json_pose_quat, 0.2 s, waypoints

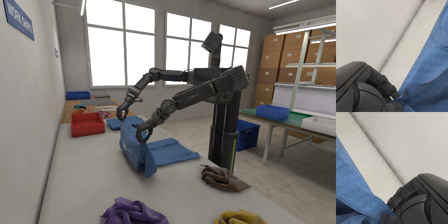R 647 -191 202, 8 3 -100, 94 34 9, 1, tips 14 35 102, 17 49 105, 4 49 105, -11 45 103, -24 46 92. L 648 190 202, 7 -4 -100, -86 50 -8, 0, tips 13 -36 103, 18 -49 105, 3 -49 105, -11 -43 102, -23 -45 92. Base. Camera 907 845 514, -49 -84 -24, -87 50 3
{"right": {"position": [0.647, -0.191, 0.202], "rotation": [0.026, 0.573, 0.819, 0.034], "gripper": 0.001, "thumb": [0.014, 0.035, 0.102], "index": [0.017, 0.049, 0.105], "middle": [0.004, 0.049, 0.105], "ring": [-0.011, 0.045, 0.103], "little": [-0.024, 0.046, 0.092]}, "left": {"position": [0.648, 0.190, 0.202], "rotation": [0.022, -0.500, 0.865, -0.035], "gripper": 0.000, "thumb": [0.013, -0.036, 0.103], "index": [0.018, -0.049, 0.105], "middle": [0.003, -0.049, 0.105], "ring": [-0.011, -0.043, 0.102], "little": [-0.023, -0.045, 0.092]}, "base": [0.000, 0.000, 0.000]}

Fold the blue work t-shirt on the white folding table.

{"right": {"position": [0.642, -0.191, 0.202], "gripper": 0.000, "thumb": [0.015, 0.047, 0.097], "index": [0.017, 0.040, 0.102], "middle": [0.004, 0.045, 0.103], "ring": [-0.010, 0.044, 0.102], "little": [-0.023, 0.046, 0.092]}, "left": {"position": [0.644, 0.191, 0.201], "thumb": [0.014, -0.048, 0.097], "index": [0.017, -0.040, 0.102], "middle": [0.003, -0.044, 0.103], "ring": [-0.011, -0.044, 0.102]}, "base": [0.004, 0.000, 0.000]}
